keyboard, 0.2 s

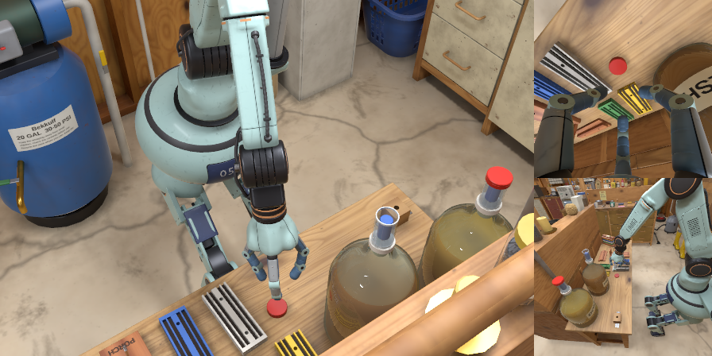R 6 982 612, 9 95 -28, 84 -22 -49, 52, tips 0 -34 146, 30 17 146, -30 17 146. Base. Camera 1094, -1 75 66, 100 1 0

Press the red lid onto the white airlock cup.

> a2 f27 i9 q1 j3
